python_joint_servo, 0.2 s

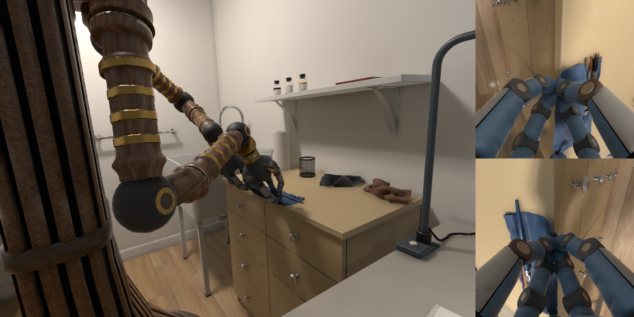R joints -61 -17 28 122 -9 -83 -101, 527 -103 184, 49 -1 -87, -61 71 -35, 0, tips 0 -12 182, 13 -1 182, 1 7 182, -9 -2 183. L joints 41 65 -131 122 16 -79 -30, 521 86 184, 49 0 -87, 62 70 35, 0, tips 0 9 180, 12 0 180, 0 -7 179, -14 -2 180. Torso joints 464. Base. Camera 0 -781 494, 48 86 -18, 86 -50 -7
right.servo_j([-1.057, -0.294, 0.496, 2.129, -0.155, -1.441, -1.756])
right.gripper.move(0.000)
right.move_thumb(0.000, -0.012, 0.182)
right.move_index(0.013, -0.001, 0.182)
right.move_middle(0.001, 0.007, 0.182)
right.move_ring(-0.009, -0.002, 0.183)
left.servo_j([0.707, 1.140, -2.288, 2.127, 0.272, -1.381, -0.532])
left.gripper.move(0.000)
left.move_thumb(0.000, 0.009, 0.180)
left.move_index(0.012, 0.000, 0.180)
left.move_middle(0.000, -0.007, 0.179)
left.move_ring(-0.014, -0.002, 0.180)
torso.move(0.464)
base.move(0.000, 0.000, 0.000)

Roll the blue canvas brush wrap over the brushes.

right.servo_j([-1.056, -0.303, 0.490, 2.128, -0.153, -1.426, -1.747])
right.move_thumb(0.000, 0.003, 0.174)
right.move_index(-0.007, 0.000, 0.171)
right.move_middle(0.000, -0.011, 0.173)
right.move_ring(0.011, 0.000, 0.173)
left.servo_j([0.705, 1.136, -2.293, 2.124, 0.263, -1.384, -0.528])
left.move_thumb(0.000, 0.000, 0.174)
left.move_index(-0.004, 0.000, 0.172)
left.move_middle(0.000, 0.005, 0.171)
left.move_ring(0.002, 0.000, 0.172)
